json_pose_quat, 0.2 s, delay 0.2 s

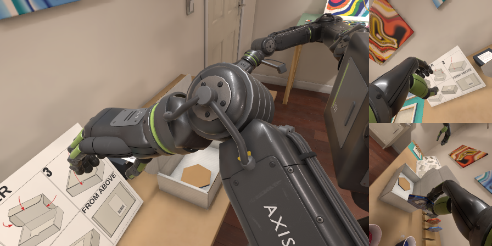R 393 -187 186, 43 26 -86, 25 88 39, 1, tips 14 39 125, 24 55 126, 6 56 125, -10 42 56, -22 42 51. L 470 326 354, 38 0 -93, -93 1 -38, 40, tips 15 -19 124, 21 -74 125, 4 -75 126, -12 -75 122, -28 -77 109. Base. Camera 273 529 614, 29 -75 -60, -94 -33 -5
{"right": {"position": [0.393, -0.187, 0.186], "rotation": [0.196, 0.168, 0.951, 0.172], "gripper": 0.001, "thumb": [0.014, 0.039, 0.125], "index": [0.024, 0.055, 0.126], "middle": [0.006, 0.056, 0.125], "ring": [-0.010, 0.042, 0.056], "little": [-0.022, 0.042, 0.051]}, "left": {"position": [0.470, 0.326, 0.354], "rotation": [0.136, -0.690, 0.697, -0.137], "gripper": 0.040, "thumb": [0.015, -0.019, 0.124], "index": [0.021, -0.074, 0.125], "middle": [0.004, -0.075, 0.126], "ring": [-0.012, -0.075, 0.122], "little": [-0.028, -0.077, 0.109]}, "base": [0.000, 0.000, 0.000]}

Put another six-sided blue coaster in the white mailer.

{"right": {"position": [0.408, -0.094, 0.166], "rotation": [0.205, 0.198, 0.927, 0.244], "gripper": 0.000, "thumb": [0.018, 0.062, 0.115], "index": [0.021, 0.043, 0.121], "middle": [0.005, 0.046, 0.119], "ring": [-0.011, 0.043, 0.055]}, "left": {"position": [0.471, 0.326, 0.354], "gripper": 0.041, "thumb": [0.015, -0.019, 0.125], "index": [0.021, -0.075, 0.126], "middle": [0.004, -0.075, 0.125], "little": [-0.027, -0.077, 0.109]}}
